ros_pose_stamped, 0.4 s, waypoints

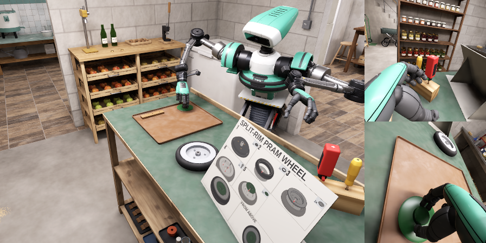R 399 -342 850, 2 0 -100, 76 65 1, 38, tips 15 18 125, 24 72 126, 6 71 126, -10 41 66, -21 39 59. L 575 312 1043, 77 -6 -63, -28 -92 -26, 68, tips 15 -5 125, 21 -88 126, 4 -88 125, -13 -89 122, -27 -87 110. Base. Camera 1588 462 1523, -72 -50 -48, -57 82 0
right_pose: {position: {x: 0.3993, y: -0.3416, z: 0.8502}, orientation: {x: 0.418, y: 0.908, z: 0.001, w: 0.009}}
right_gripper: {position: 0.0383}
right_thumb: {thumb_x: 0.0152, thumb_y: 0.0178, thumb_z: 0.1248}
right_index: {index_x: 0.0242, index_y: 0.0716, index_z: 0.1260}
right_middle: {middle_x: 0.0061, middle_y: 0.0706, middle_z: 0.1256}
right_ring: {ring_x: -0.0098, ring_y: 0.0406, ring_z: 0.0661}
right_little: {little_x: -0.0209, little_y: 0.0390, little_z: 0.0593}
left_pose: {position: {x: 0.5745, y: 0.3122, z: 1.0426}, orientation: {x: -0.884, y: 0.187, z: -0.426, w: 0.056}}
left_gripper: {position: 0.0677}
left_thumb: {thumb_x: 0.0148, thumb_y: -0.0053, thumb_z: 0.1246}
left_index: {index_x: 0.0208, index_y: -0.0877, index_z: 0.1257}
left_middle: {middle_x: 0.0039, middle_y: -0.0882, middle_z: 0.1255}
left_ring: {ring_x: -0.0127, ring_y: -0.0891, ring_z: 0.1216}
left_little: {little_x: -0.0270, little_y: -0.0867, little_z: 0.1099}
base: {forward: 0.0000, left: 0.0000, turn_left: 0.000}

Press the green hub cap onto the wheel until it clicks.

right_pose: {position: {x: 0.3978, y: -0.3420, z: 0.8471}, orientation: {x: 0.420, y: 0.908, z: 0.002, w: 0.006}}
right_gripper: {position: 0.0202}
right_thumb: {thumb_x: 0.0151, thumb_y: 0.0246, thumb_z: 0.1240}
right_index: {index_x: 0.0239, index_y: 0.0646, index_z: 0.1246}
right_middle: {middle_x: 0.0061, middle_y: 0.0696, middle_z: 0.1245}
right_ring: {ring_x: -0.0099, ring_y: 0.0398, ring_z: 0.0661}
right_little: {little_x: -0.0206, little_y: 0.0389, little_z: 0.0591}
left_pose: {position: {x: 0.5746, y: 0.3117, z: 1.0426}, orientation: {x: -0.884, y: 0.178, z: -0.429, w: 0.057}}
left_gripper: {position: 0.0685}
left_thumb: {thumb_x: 0.0149, thumb_y: -0.0048, thumb_z: 0.1246}
left_index: {index_x: 0.0207, index_y: -0.0879, index_z: 0.1257}
left_ring: {ring_x: -0.0126, ring_y: -0.0890, ring_z: 0.1214}
left_little: {little_x: -0.0279, little_y: -0.0903, little_z: 0.1085}
base: {forward: 0.0001, left: 0.0003, turn_left: 0.000}
